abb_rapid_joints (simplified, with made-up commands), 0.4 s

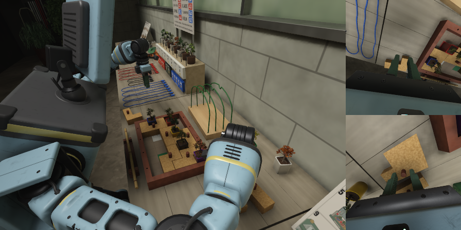R joints 127 49 -95 95 -86 89 -116, 549 -285 62, 1 -1 -100, 30 95 0, 34. L joints 129 72 -71 118 106 -111 -123, 407 360 190, 0 -2 -100, 12 -99 2, 23. Torso joints 355. Base. Camera 293 -581 601, 21 80 -56, 95 -31 -8
T_ROB_R: MoveAbsJ [127.5,49.0,-95.3,95.3,-86.1,89.4,-116.4], v10, fine, tool0;
T_ROB_R: g_MoveTo 33.6;
T_ROB_L: MoveAbsJ [129.1,71.7,-71.0,117.7,106.3,-111.5,-123.1], v10, fine, tool0;
T_ROB_L: g_MoveTo 22.6;
Set_torso [354.6];
Set_base [0.0,0.0,0.0];

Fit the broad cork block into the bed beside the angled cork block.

T_ROB_R: MoveAbsJ [126.4,49.3,-95.5,95.6,-86.7,88.2,-116.4], v30, fine, tool0;
Set_base [-0.2,0.2,0.0];
